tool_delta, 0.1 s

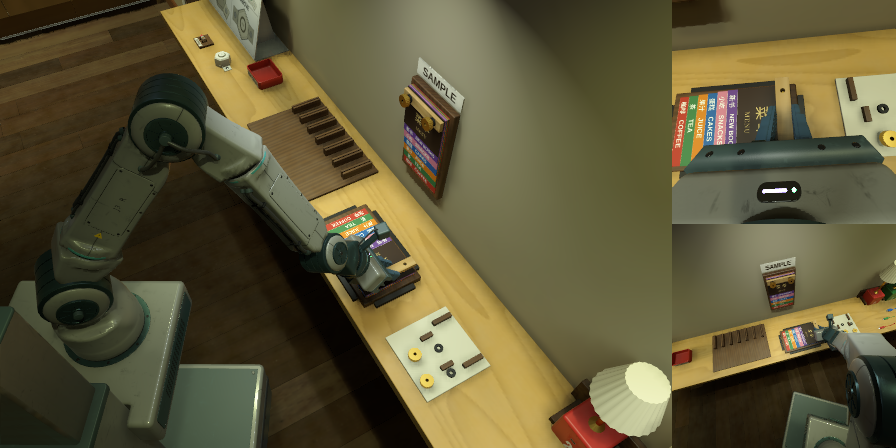R 99 929 599, 59 74 32, 48 -1 -88, 21. Base. Camera 984, -1 79 61, 100 1 0

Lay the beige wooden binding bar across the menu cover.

R493500510500500500480 B500500500
